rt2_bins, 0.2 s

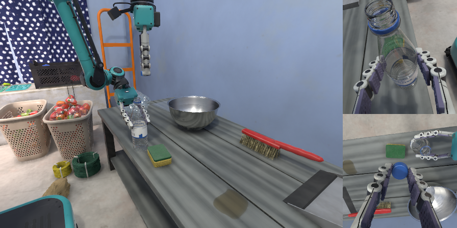R 565 -13 329, 0 -1 -100, 33 95 -1, 30. L 560 65 118, 3 -82 -57, -100 -3 0, 56. Camera 326 -536 398, 50 78 -36, 84 -54 0

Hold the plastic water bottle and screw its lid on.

0 124 155 131 129 128 157 254 128 128 128 128 128 128 144
